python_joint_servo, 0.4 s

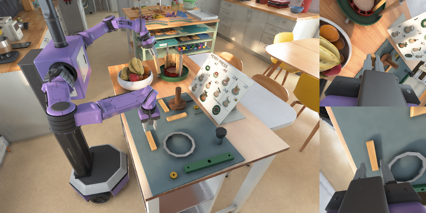R joints 113 78 59 109 -57 -96 -40, 457 -379 1004, -1 4 -100, 99 14 0, 41. L joints 107 43 88 102 -65 -95 136, 568 129 1164, 41 -10 -91, 65 -67 36, 11. Torso joints 827. Base. Camera 401 -1021 1674, 13 76 -64, 98 -18 -1
right.servo_j([1.980, 1.355, 1.035, 1.899, -0.989, -1.681, -0.692])
right.gripper.move(0.041)
left.servo_j([1.867, 0.750, 1.531, 1.786, -1.140, -1.655, 2.370])
left.gripper.move(0.011)
torso.move(0.827)
base.move(0.000, 0.000, 0.000)

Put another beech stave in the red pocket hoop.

right.servo_j([1.910, 1.340, 1.002, 1.882, -1.103, -1.570, -0.734])
left.servo_j([1.916, 0.654, 1.413, 1.434, -1.015, -1.906, 2.450])
left.gripper.move(0.000)
